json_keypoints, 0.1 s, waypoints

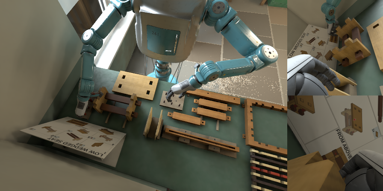R 680 -342 60, 3 -38 -92, 100 7 0, 12, tips 15 27 125, 16 65 125, 6 44 74. L 459 174 193, 14 -3 -99, -55 83 -10, 43, tips 15 -18 124, 21 -75 125, 4 -75 125. Base. Camera 798 152 860, -40 -19 -90, -34 94 -5
{"right": {"points": [675.9, -296.9, 171.2, 663.6, -343.6, 60.1, 695.9, -341.3, 60.3], "thumb": [15.3, 27.1, 124.8], "index": [15.6, 65.4, 125.3], "middle": [6.2, 43.7, 73.9]}, "left": {"points": [442.8, 177.6, 311.7, 442.1, 200.2, 189.8, 476.3, 148.2, 196.0], "thumb": [14.9, -17.9, 124.4], "index": [21.4, -75.4, 125.1], "middle": [3.7, -75.4, 124.9]}, "base": [0.0, 0.0, 0.000]}

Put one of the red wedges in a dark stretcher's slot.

{"right": {"points": [675.7, -298.4, 172.9, 667.8, -343.5, 61.3, 691.1, -341.5, 61.4], "thumb": [15.3, 34.1, 123.8], "index": [15.6, 61.4, 125.3], "middle": [6.9, 43.7, 74.1]}, "left": {"points": [442.9, 177.0, 311.4, 442.3, 199.8, 189.4, 476.6, 147.0, 195.7], "thumb": [14.9, -18.0, 124.4], "index": [21.4, -74.7, 125.1], "middle": [3.7, -74.7, 124.8]}, "base": [-0.2, 0.0, 0.000]}
